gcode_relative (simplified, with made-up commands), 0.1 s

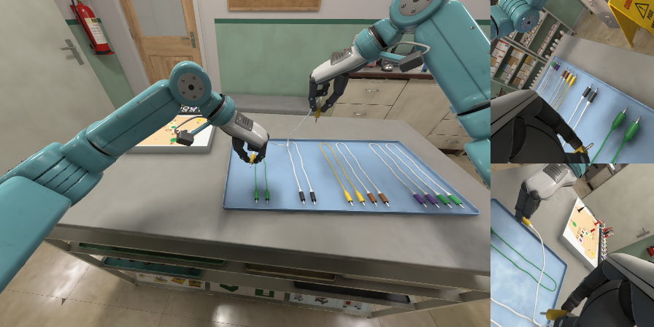R 629 -199 199, 20 -9 -98, 28 96 -4, 1, tips 16 35 124, 17 57 126, 7 45 63. L 523 -17 105, 23 -6 -97, 14 99 -3, 0, tips 15 -36 124, 16 -58 126, 7 -45 62. Base. Head 0 43. Camera 202 0 389, 73 0 -68, 0 -100 0

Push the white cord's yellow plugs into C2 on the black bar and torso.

T1 G91 G1 X14.3 Y-13.6 Z0.4 A-0.9 B-2.4 C-3.1 S0.0
T2 G91 G1 X19.6 Y-5.2 Z14.2 A-1.0 B-4.6 C-1.1 S0.0
